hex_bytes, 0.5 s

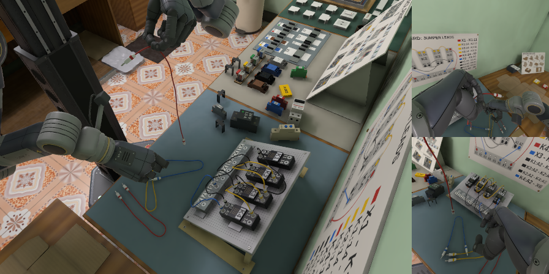R -165 604 368, 13 93 33, 94 -1 -35, 9, tips 17 30 106, 18 65 108, 6 43 74, -10 40 66, -21 39 60. L -118 322 445, -47 73 -49, -63 11 77, 0, tips 18 -40 105, 19 -53 107, 7 -44 64, -10 -42 57, -22 -41 52. Base. Camera 734, -4 80 59, 100 5 0

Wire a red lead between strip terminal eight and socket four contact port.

8A697C87C9317C750FE77800800800800800800800800800800800800800800800800800800800800800FFF800800800800800800800800800800800800800800800800800800
